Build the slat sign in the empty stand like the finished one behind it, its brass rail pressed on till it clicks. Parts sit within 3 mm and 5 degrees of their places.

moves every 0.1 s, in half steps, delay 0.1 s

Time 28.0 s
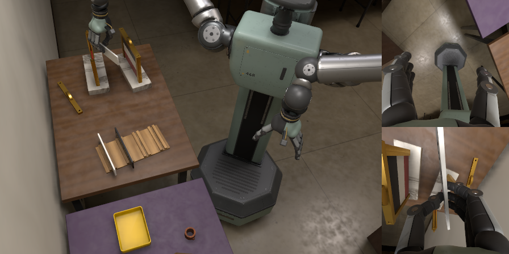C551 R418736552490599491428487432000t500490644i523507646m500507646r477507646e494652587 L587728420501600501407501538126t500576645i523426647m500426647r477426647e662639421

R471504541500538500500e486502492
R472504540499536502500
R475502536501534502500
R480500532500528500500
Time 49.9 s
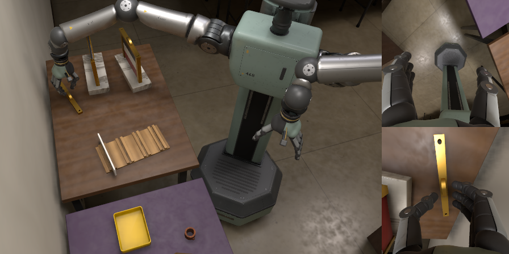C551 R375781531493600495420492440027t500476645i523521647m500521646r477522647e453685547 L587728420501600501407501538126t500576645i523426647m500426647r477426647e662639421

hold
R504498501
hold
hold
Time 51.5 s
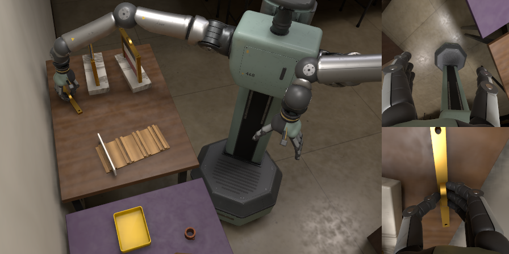C551 R374791532493600496421492440010t500481645i523510647m500509647r477509647e451690544 L587728420501600501407501538126t500576645i523426647m500426647r477426647e662639421

Rt500523490i500487495m500490495r500490495
Rt500535480i500480491m500484491r500483491
Rt500536476i500479489m500481489r500481489
Rt500536477i500478489m500480489r500479489
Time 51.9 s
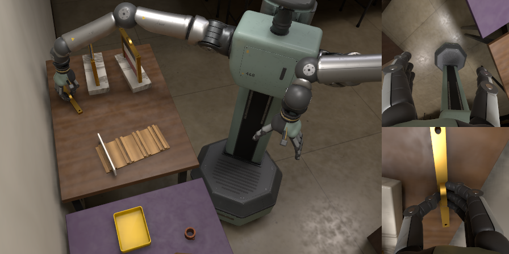C551 R374791532493600496421492440006t500484644i523509647m500508647r477508647e451690544 L587728420501600501407501538126t500576645i523426647m500426647r477426647e662639421

Rm500479489
R504494501t500534479
R504478501500502500500
R505458504500504500500
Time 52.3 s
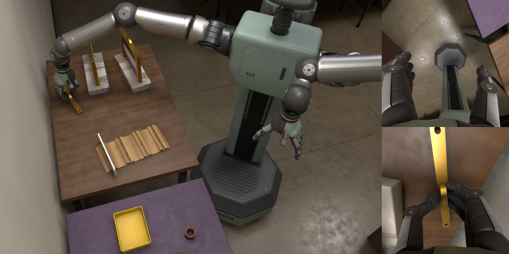C551 R374791532493600496420492440005t500485643i523509647m500508647r477508647e451690544 L587728420501600501407501538126t500576645i523426647m500426647r477426647e662639421

R509442511500506500500
R516434517500510500500e508490529
R519432520500510500500e509492532
R520440523500508500500e510482528
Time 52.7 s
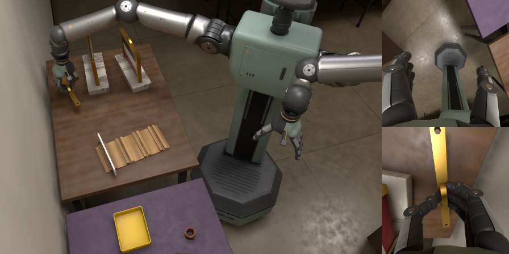C551 R375779534492600496417491445005t500485643i523509647m500508647r477508647e453687548 L587728420501600501407501538126t500576645i523426647m500426647r477426647e662639421

R520448525502508501500e513470527
R520452523500508500500e516460524
R522446525500510500500e519448520
R529430536500512500500e527440529
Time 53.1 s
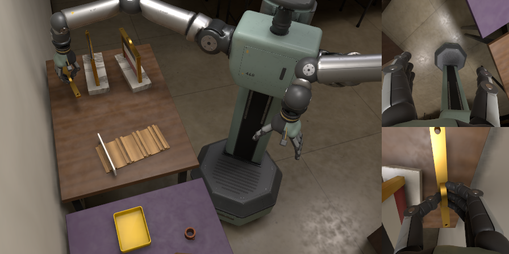C551 R379769539492600496414492450005t500485643i523509647m500508647r477508647e456681555 L587728420501600501407501538126t500576645i523426647m500426647r477426647e662639421

R536414546500514500500e535438537
R539410551500516500500i500477488r500478488e538436532
R539416551500516500500e541436525
R540424554500516500500e542446527
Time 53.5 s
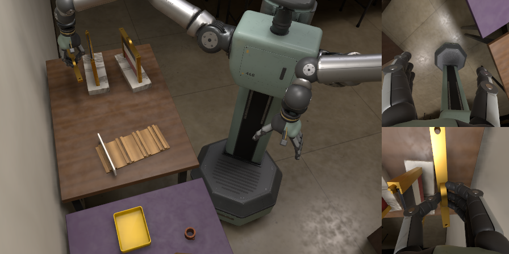C551 R385751549492600497409491460005t500485643i523509647m500508647r477508647e464667563 L587728420501600501407501538126t500576645i523426647m500426647r477426647e662639421

R544436557501516498500e544452528
R539460551501512498500e537462522
R530480540500508500500e526476516
R517492522
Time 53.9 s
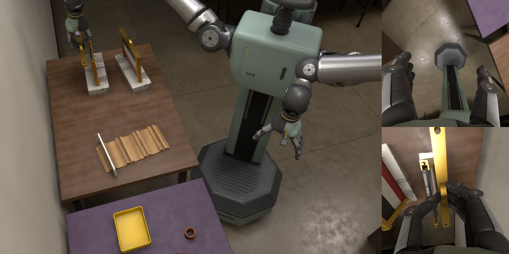C551 R394741560492600498405492470005t500485643i523509647m500508647r477508647e473656569 L587728420501600501407501538126t500576645i523426647m500426647r477426647e662639421

hold
hold
hold
hold
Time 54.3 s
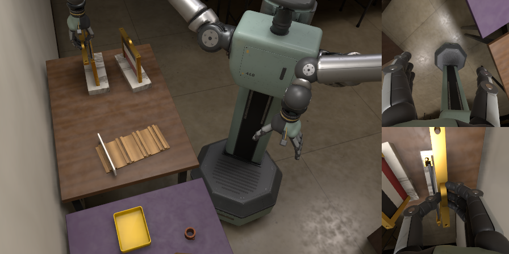C551 R394740562492600498405492470005t500485643i523509647m500508647r477508647e475655571 L587728420501600501407501538126t500576645i523426647m500426647r477426647e662639421

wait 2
Rt500533480m500478488
hold
R503496505
R509496519
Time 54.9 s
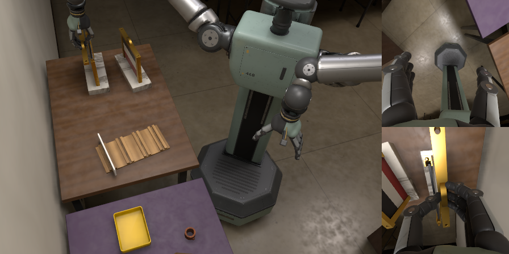C551 R395740562492600498405492470005t500485643i523508647m500508647r477508647e475655571 L587728420501600501407501538126t500576645i523426647m500426647r477426647e662639421

R515496534
R518496543
R520498546498500501500
R515502534
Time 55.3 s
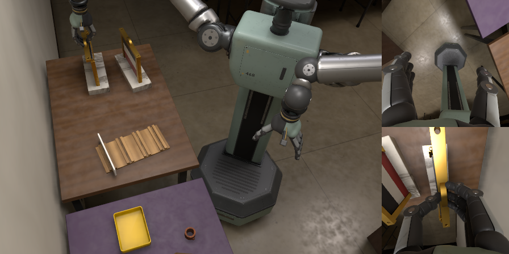C551 R397740568492600498405492470005t500485643i523508647m500508647r477508647e478654574 L587728420501600501407501538126t500576645i523426647m500426647r477426647e662639421

R509506517
R505508506
R502510501
R502508501
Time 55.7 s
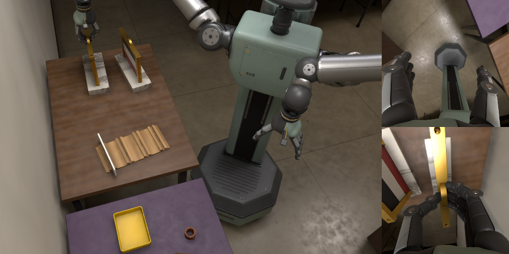C551 R398742573492600497405491470005t500485643i523508647m500508647r477508647e480655577 L587728420501600501407501538126t500576645i523426647m500426647r477426647e662639421

R503506503
R503502503
R503500503
hold
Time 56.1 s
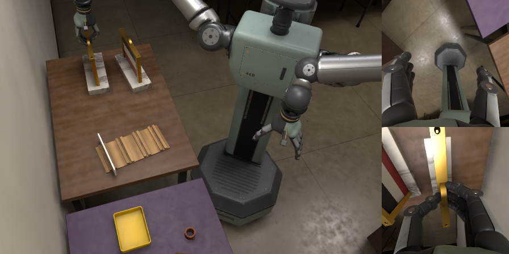C551 R398744572492600497405491470005t500485643i523508647m500508647r477508647e479656577 L587728420501600501407501538126t500576645i523426647m500426647r477426647e662639421

hold
R504502501
R504508501
R504510501
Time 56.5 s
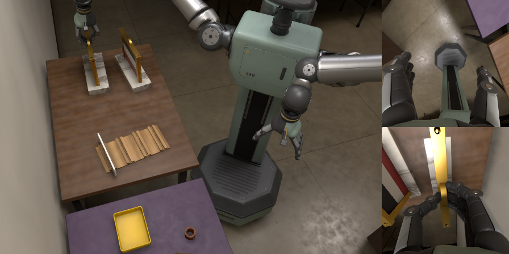C551 R398745572492600497405491470005t500485643i523508647m500508647r477508647e479656577 L587728420501600501407501538126t500576645i523426647m500426647r477426647e662639421

R502512501
R502516501
R502520501
Rt500534478i500478489m500480490r500479489
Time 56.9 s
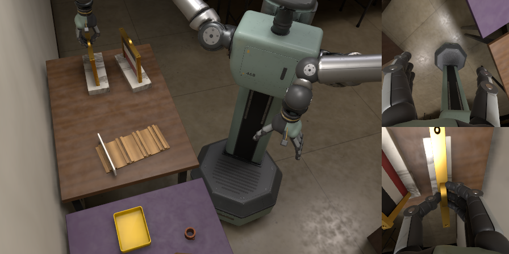C551 R398746572491600497405490471005t500485644i523508647m500508647r477508647e479657578 L588728420501600501407501538126t500576645i523426647m500426647r477426647e662639421

hold
hold
R501510502
R501504502
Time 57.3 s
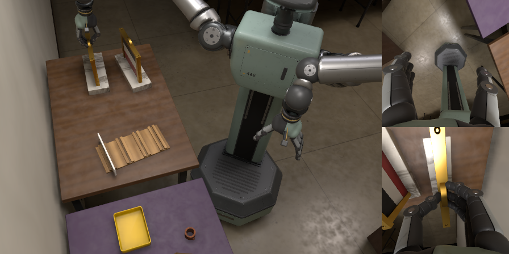C551 R399746572490599497405490471005t500485644i523509647m500509647r477508647e480657579 L588728419501600501407501538126t500576645i523426647m500426647r477426647e661639421

R501496502
R502492501
R502490501
hold
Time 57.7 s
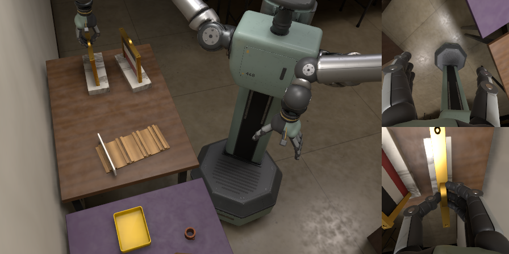C551 R399746572491600497405491470005t500485644i523509647m500508647r477508647e480657578 L587728420501600501407501538126t500576645i523426647m500426647r477426647e661639421

hold
R501494502t500527485i500483492m500484492r500484492
R501496502t500510496i500494498m500494498r500494498
Rt500499500i500501500m500501500r500501500
hold
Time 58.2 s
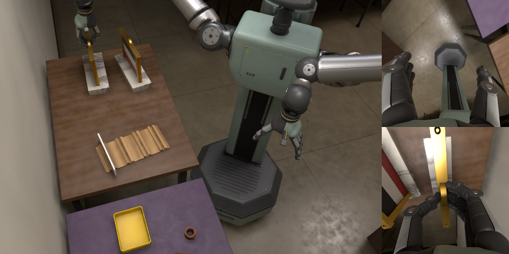C551 R399746572491600497405491470006t500485644i523509647m500509647r477508647e480657578 L587728420501600501407501538126t500576645i523426647m500426647r477426647e662639421

Ri500501500m500501500r500501500
R502494501t500500499i500501500m500501500r500501500
R502480501t500498500i500503500m500503500r500503500
R504460499t500493500i500508500m500509500r500508500
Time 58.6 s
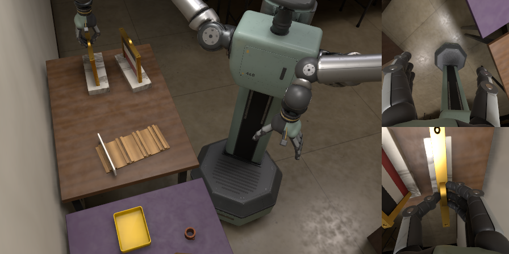C551 R398745572492600497405491470010t500482644i523510647m500510647r477510647e479657578 L587728420501600501407501538126t500576645i523426647m500426647r477426647e662639421

R509434498t500488500i500513499m500513499r500514499
R516418494t500486501i500515500m500515500r500515500
R536424490t500486501i500515500m500514500r500515500
R554444487t500487500i500513500m500513500r500513500
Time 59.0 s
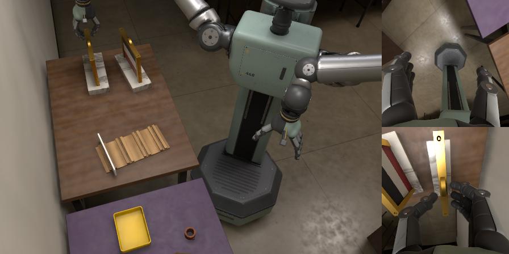C551 R400733572491600497405491470030t500473644i523521647m500521646r477521647e482651575 L587728420501600501407501538126t500576645i523426647m500426647r477426647e662639421

R548464491500500500500t500487500i500513500m500513500r500513500
R535482496t500487500i500512500m500513500r500513500e527482508
R518494497t500489500i500511500m500511500r500511500
Rt500493500
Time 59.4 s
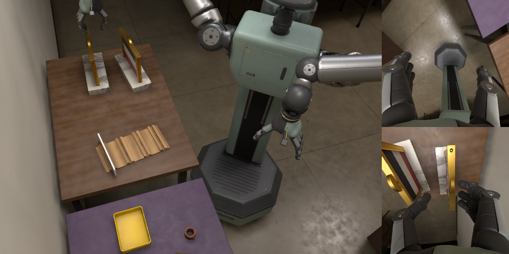C551 R409724570491600497405491470059t500459645i523536647m500536647r477536647e491645578 L588728420501600501407501538126t500576645i523426647m500426647r477426647e662639421

Rt500497500
Rt500501500
hold
Rt500502500
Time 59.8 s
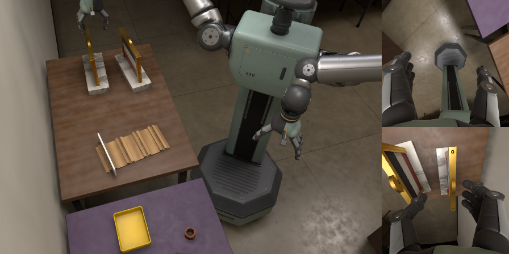C551 R409724569492600497405491470072t500453645i523543647m500543647r477543647e491644578 L587728420501600501407501538126t500576645i523426647m500426647r477426647e661639421

R503498503
R503498503
hold
hold
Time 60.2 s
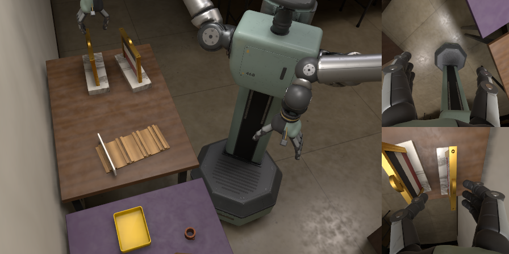C551 R409724570492600497405491470070t500455645i523543647m500543647r477543647e491644578 L587728420501600501407501538126t500576645i523426647m500426647r477426647e662639421

hold
hold
hold
hold
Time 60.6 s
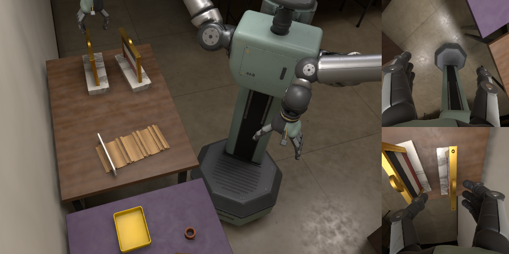C551 R409724570492600497405491470070t500455645i523543647m500543647r477543647e491644578 L587728420501600501407501538126t500576645i523426647m500426647r477426647e662639421

hold
hold
hold
hold
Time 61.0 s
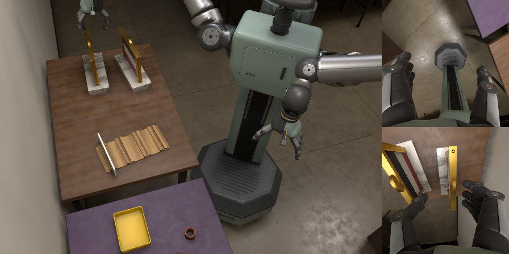C551 R409724570492600497405491470070t500455645i523543647m500543647r477543647e491644578 L587728420501600501407501538126t500576645i523426647m500426647r477426647e662639421

done
